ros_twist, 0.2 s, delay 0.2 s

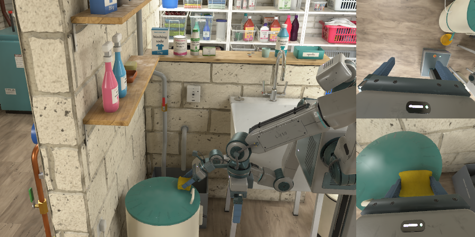R 637 -246 670, 73 8 -68, 4 -100 -7, 74. L 450 379 1028, 0 0 -100, 0 -100 0, 110. Camera 564 1270 1732, 7 -90 -42, -100 -8 1

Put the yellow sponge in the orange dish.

right_twist: {linear: {x: 0.003, y: -0.003, z: 0.003}, angular: {x: 0.00, y: 0.00, z: 0.00}}
right_gripper: {position: 0.072}
left_twist: {linear: {x: 0.000, y: 0.000, z: 0.000}, angular: {x: 0.00, y: 0.00, z: 0.00}}
left_gripper: {position: 0.110}
